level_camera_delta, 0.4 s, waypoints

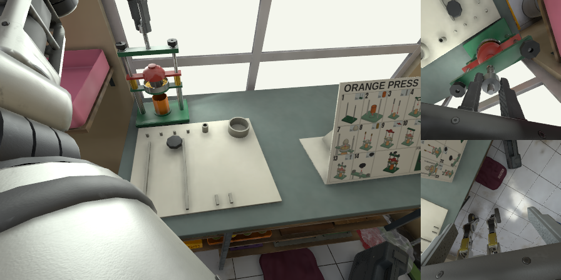R 466 134 131, 0 100 0, 75 0 -66, 110. L -197 203 631, 0 100 0, -81 0 58, 26. Base. Head 41 48. Camera 540, 0 74 67, 100 0 0

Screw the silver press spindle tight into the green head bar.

R500500500 L501509499500500500474 B500500500
